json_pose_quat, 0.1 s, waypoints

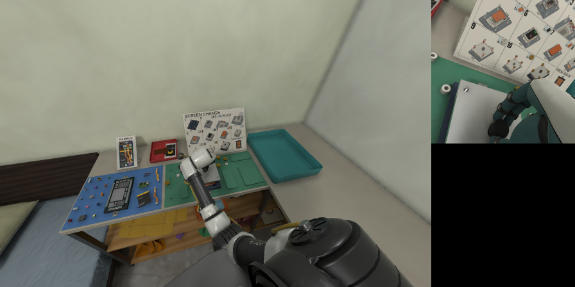R 531 -270 82, 1 -1 -100, 77 -63 1, 17, tips 14 29 124, 24 61 125, 5 61 126, -10 43 56, -22 42 51. Base. Head -32 40. Camera 73 -48 695, 64 -40 -66, -52 -85 1
{"arm": {"position": [0.531, -0.270, 0.082], "rotation": [0.007, 0.904, 0.428, 0.001], "gripper": 0.017, "thumb": [0.014, 0.029, 0.124], "index": [0.024, 0.061, 0.125], "middle": [0.005, 0.061, 0.126], "ring": [-0.010, 0.043, 0.056], "little": [-0.022, 0.042, 0.051]}, "base": [0.000, 0.000, 0.000], "head": [-0.551, 0.698]}

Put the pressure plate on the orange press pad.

{"arm": {"position": [0.531, -0.270, 0.072], "gripper": 0.003, "thumb": [0.017, 0.056, 0.114], "index": [0.021, 0.047, 0.120], "middle": [0.005, 0.047, 0.119], "ring": [-0.010, 0.042, 0.056], "little": [-0.021, 0.041, 0.051]}, "base": [0.000, 0.001, 0.000], "head": [-0.548, 0.698]}
